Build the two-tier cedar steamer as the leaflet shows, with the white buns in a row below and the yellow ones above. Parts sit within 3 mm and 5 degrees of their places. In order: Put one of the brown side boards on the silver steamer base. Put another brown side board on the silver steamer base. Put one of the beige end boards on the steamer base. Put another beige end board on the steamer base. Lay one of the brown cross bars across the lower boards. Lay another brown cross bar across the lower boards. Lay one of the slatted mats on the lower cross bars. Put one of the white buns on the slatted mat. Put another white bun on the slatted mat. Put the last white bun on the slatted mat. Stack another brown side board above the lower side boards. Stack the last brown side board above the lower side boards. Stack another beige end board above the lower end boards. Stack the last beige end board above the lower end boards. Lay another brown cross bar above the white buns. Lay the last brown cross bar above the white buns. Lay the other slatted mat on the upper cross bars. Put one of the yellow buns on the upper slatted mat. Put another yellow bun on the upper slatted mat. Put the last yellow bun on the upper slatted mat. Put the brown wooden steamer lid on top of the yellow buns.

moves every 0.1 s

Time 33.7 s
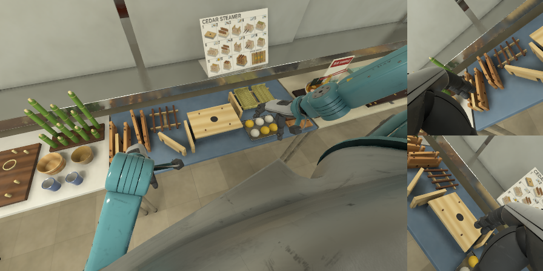C556 R557621345500600500447500585096t515488623i523605624m506606625e609514310 L459621303500600500553500415096t515512623i523394624m506394625e449609223 E469555

hold
hold
Li501500500
Li502500500m501500500
Li502500500m502500500
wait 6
Ri501500500
Ri502500500m501500500
Rm502500500
Rm502500500
hold
Ri501500500
hold
Ri500498501 Li501502501
R491505504t500505501i500491501m500494500 L491504499t500495501i501509501m500506500e487500498
R478512510t500511501i500486501m500488500 L476510499t500489501i500514501m500512500e472500494
R471516514t500512501i500488500m500488500 L467513499t500488501i500512500m500512500e470500490
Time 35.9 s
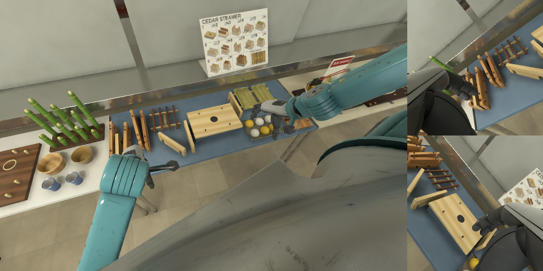C556 R553624347500600500447500585090t515493624i524596626m506600625e608518313 L454623303500600500553500415090t515507624i524404626m506400625e443609222 E469555

R471515514t500513500i500490500m500488500e506544505 L467512499t500487500i500510500m500512500
R473513513t500512500i500489500m500488500e514559492 L471511498t500488500i500511500m500512500e489499493
R476512512t500512500i500489500m500488500e517577478 L473511497t500488500i500511500m500512500e475498490
R475515513501500500500t500512500i500489500m500488500e507589473 L469513497t500488500i500511500m500512500e466494489
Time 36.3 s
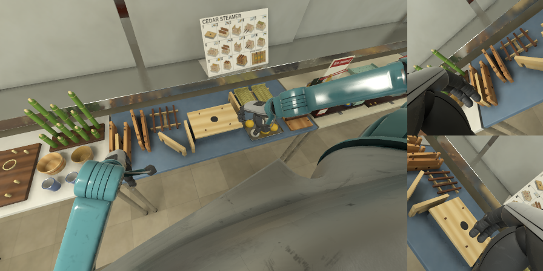C556 R542630352500600499447501585059t515509624i524582626m506585625e613542310 L441628302500600500553500415059t515491624i524418626m506416625e433609217 E469555

R464519517t500511500i500488500m500488500 L458516498t500489500i500512500m500512500e472495484
R453524520t500510500i500488500m500488500 L450520498t500490500i500512500m500512500e479496482
R448527522t500509500i500494500m500489500 L444523497t500491500m500512500
R446528524t500509500i500495500m500495500 L441524496t500490500i500506500m500505500
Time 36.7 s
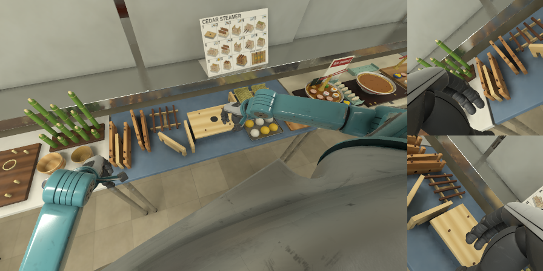C556 R524639360500600500447500585033t515521625i524569626m506570626e601577307 L421636301500600500553500415032t515479625i524432626m506431626e422607210 E469555

R444529525t500503500m500496500 L439524496t500497500i500504500m500505500
R445529525t500504500 L438524496t500496500
R455524521t500503499i500497499m500497499 L438524497t500498499i500502499
R468517515501500500500t500501500i500500499m500499500 L440524497t500493499i499504499m500503499
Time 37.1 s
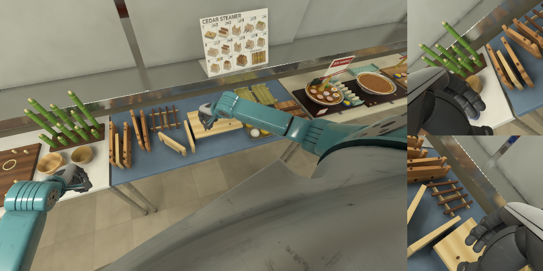C556 R502651370500600499447501585024t515527624i524565626m506566625e576592311 L395647299500600500553499415022t515473624i524436625m506435625e412602205 E469555

R484510508t500501500 L451519497t500499500i500500499m500501500
R495504503i500501500 L465514497t500497499i500501500m500502499
L481507498t500501500i500498500m500499500
L493502499
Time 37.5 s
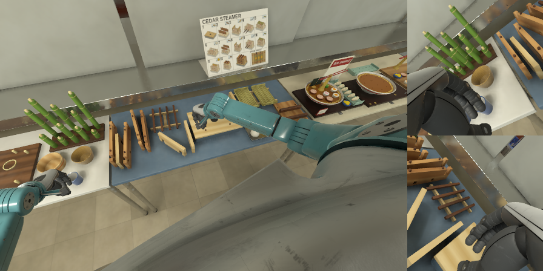C556 R497653372500600500447500585023t515528624i524566625m506566625e570593312 L379653298500600500553500415017t515469624i524437625m506437625e407599206 E469555

Li500498501
Lt500501501
hold
B503494496
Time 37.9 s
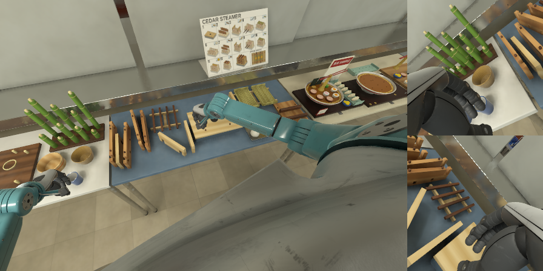C556 R497653372500600500447500585023t515528624i524566625m506566625e570593312 L378653298500600500553500415020t515471624i524435626m506436625e407599206 E469555

B508483488
B513470479
B517459472
B521451466
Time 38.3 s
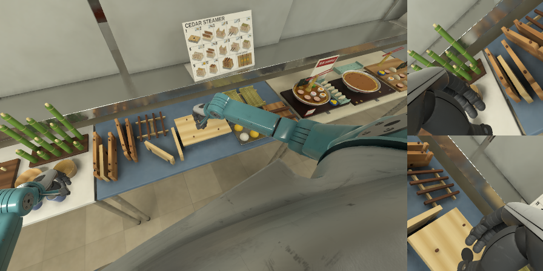C556 R497653372500600500447500585023t515528624i524566625m506566625e568593310 L379653298500600500553500415020t515471625i524435626m506436625e406599202 E469555

L501500501 B523446463
B523445461
B522446462
B520451466
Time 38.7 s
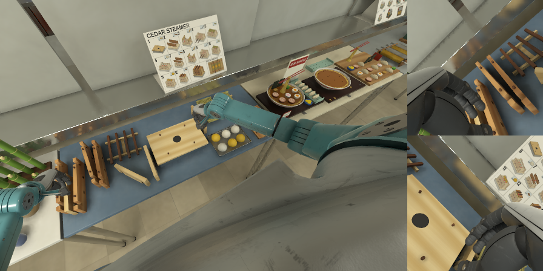C556 R497653372500600500447500585023t515528624i524566625m506566625e570593312 L378653298500600500553500415020t515471625i524435626m506436625e407599206 E469555

B518459471
B514469478
B508481486
hold
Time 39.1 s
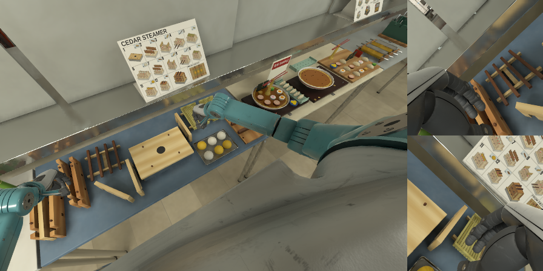C556 R497654372500600500447500585023t515528624i524566625m506566625e570593311 L378653297500600500553500415020t515471625i524435626m506436625e406599205 E469555

hold
hold
hold
hold
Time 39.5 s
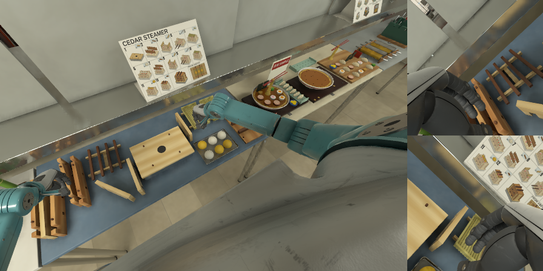C556 R497653372500600500447500585023t515528624i524566625m506566625e571593312 L378653298500600500553500415020t515471625i524435626m506436625e407599206 E469555

hold
hold
hold
hold
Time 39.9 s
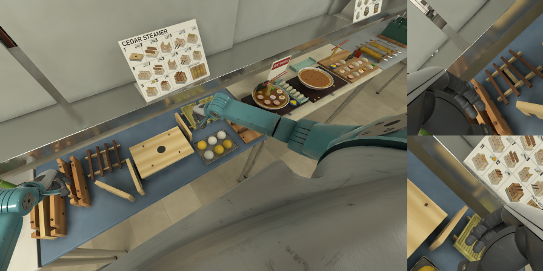C556 R497653372500600500447500585023t515528624i524566625m506566625e570593312 L378653298500600500553500415020t515471625i524435626m506436625e407599206 E469555

hold
hold
hold
hold
